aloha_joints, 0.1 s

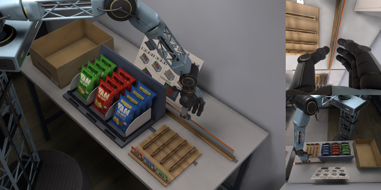R joints -8 82 -5 65 18 26 -62, 883 90 113, 13 6 -99, 58 81 13, 22, tips 0 -24 176, 30 21 178, 0 21 178, -30 21 178. Torso joints 911. Base. Camera 718 -1113 1472, -5 69 -72, 100 7 0
[-0.145, 1.424, -0.095, 1.137, 0.313, 0.460, -1.081, 0.14, 0.000, -0.024, 0.176, 0.030, 0.021, 0.178, 0.000, 0.021, 0.178, -0.030, 0.021, 0.178, 0.911, 0.000, 0.000, 0.000]

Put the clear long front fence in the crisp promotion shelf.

[-0.147, 1.531, -0.130, 0.920, 0.323, 0.614, -0.991, 0.14, 0.000, -0.024, 0.176, 0.030, 0.021, 0.178, 0.000, 0.022, 0.178, -0.030, 0.022, 0.178, 0.911, 0.000, 0.000, 0.000]
